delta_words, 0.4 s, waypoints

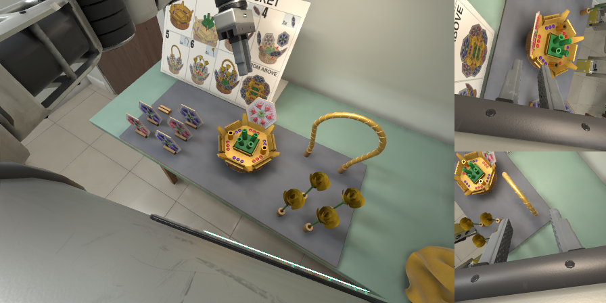R 331 189 186, -28 85 45, 85 0 52, 50. L 44 334 425, 25 80 -54, -44 -40 -81, 22. Base. Head 19 60. Camera 504, 0 87 50, 100 0 0

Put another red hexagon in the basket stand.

R right 0 tipaway 0 L left 139 down 14 near 49 tipaway 16 cw 3 tipright 6 B500500500 E500499
